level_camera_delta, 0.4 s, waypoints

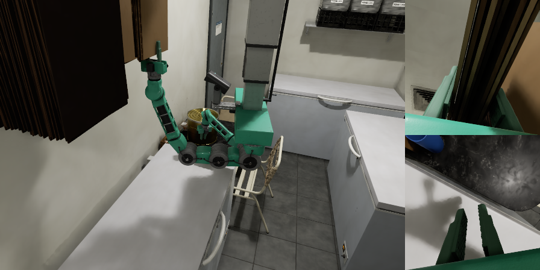R 47 1133 1894, -9 98 19, 91 0 42, 20. L -209 243 1231, 0 -100 0, -95 0 30, 42. Base. Camera 1243, 2 50 87, 100 -4 0

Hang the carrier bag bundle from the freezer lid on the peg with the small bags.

R499500500 L435506520499500498490 B500500500
